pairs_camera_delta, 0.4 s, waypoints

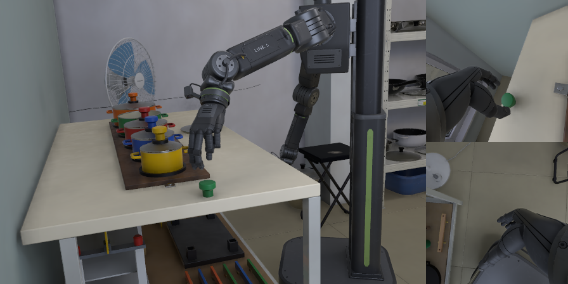R 292 237 2058, -39 79 -46, 11 54 83, 81, tips 13 -10 103, 18 89 104, 3 90 105, -11 90 102, -24 88 86. L -20 37 905, 6 97 24, 35 -25 90, 49, tips 13 -8 105, 20 -70 106, 5 -70 105, -8 -34 55, -18 -33 50. Base. Camera 1177, -6 -97 -24

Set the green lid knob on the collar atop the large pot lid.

R: position x=+0 y=+0 z=+0 rotation rx=+0.0 ry=+0.0 rz=+0.0 index index_x=+0 index_y=+0 index_z=+0 ring ring_x=+0 ring_y=+0 ring_z=+0 | L: position x=+8 y=+45 z=+2 rotation rx=-0.5 ry=-1.1 rz=-0.4 grip=+1 thumb thumb_x=+1 thumb_y=+0 thumb_z=-1 index index_x=+0 index_y=+0 index_z=+0 middle middle_x=+0 middle_y=+0 middle_z=+0 little little_x=+0 little_y=+0 little_z=+0 | base forward=+0 left=+0 turn_left=+0.0
